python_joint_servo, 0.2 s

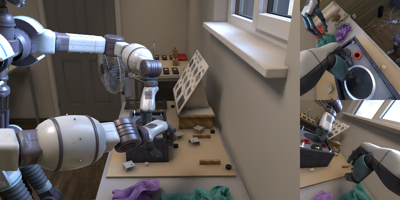R joints 71 71 -76 106 114 -18 -41, 681 -261 1036, 31 34 -89, 59 66 46, 40, tips 21 27 153, 33 88 155, 9 88 155. L joints 89 37 -89 101 90 -67 -29, 614 36 1000, 1 27 -96, 1 96 27, 22, tips 22 -37 154, 33 -79 155, 9 -79 154. Torso joints 552. Base. Camera 657 -1186 1588, -2 93 -37, 100 1 -3
right.servo_j([1.231, 1.232, -1.329, 1.855, 1.983, -0.315, -0.723])
right.gripper.move(0.040)
right.move_thumb(0.021, 0.027, 0.153)
right.move_index(0.033, 0.088, 0.155)
right.move_middle(0.009, 0.088, 0.155)
left.servo_j([1.553, 0.645, -1.551, 1.767, 1.563, -1.165, -0.501])
left.gripper.move(0.022)
left.move_thumb(0.022, -0.037, 0.154)
left.move_index(0.033, -0.079, 0.155)
left.move_middle(0.009, -0.079, 0.154)
torso.move(0.552)
base.move(0.000, 0.000, 0.000)

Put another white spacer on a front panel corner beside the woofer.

right.servo_j([1.230, 1.232, -1.329, 1.855, 1.984, -0.315, -0.725])
left.servo_j([1.540, 0.648, -1.554, 1.765, 1.554, -1.156, -0.508])
left.move_middle(0.009, -0.080, 0.154)
